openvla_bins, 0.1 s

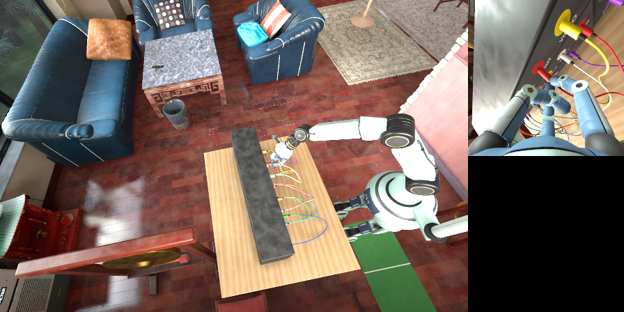R 205 30 1154, -48 54 69, 86 13 50, 24, tips 0 28 102, 5 14 146, -9 14 147. Base. Camera 1254, -9 -51 -86

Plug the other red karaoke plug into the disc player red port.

128 128 128 128 128 128 18 128 128 128 128 128 128 128 128 128 128 128 128
